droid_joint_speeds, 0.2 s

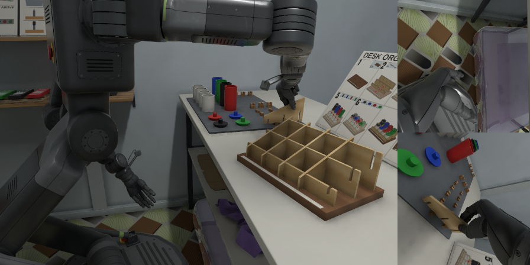R joints 90 36 -105 77 87 -23 -37, 653 -143 837, 49 -11 -86, 31 95 6, 0, tips 15 41 124, 23 56 125, 7 56 125, -10 40 62, -21 40 56. L joints -20 3 4 65 59 -21 49, 219 193 410, 46 -74 -48, -18 -61 77, 96, tips 15 12 123, 21 -106 124, 4 -106 125, -13 -107 122, -28 -104 102. Torso joints 248. Base. Camera -132 -796 1091, 48 81 -34, 86 -51 -1

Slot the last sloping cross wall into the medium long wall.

[0.11, 0.04, 0.06, 0.07, 0.04, -0.14, 0.01, 1.00, 0.000, 0.000, 0.000, 0.000, 0.000, 0.000, 0.000, 0.000, 0.000, 0.000, 0.000, -0.006, -0.002, 0.000, -0.006, 0.00, 0.00, 0.00, 0.00, 0.00, 0.00, 0.00, 0.00, 0.000, 0.000, 0.000, 0.000, 0.000, 0.000, 0.000, 0.000, 0.000, 0.000, 0.000, 0.000, 0.000, 0.000, 0.000, 0.000, 0.000, 0.000, 0.00]
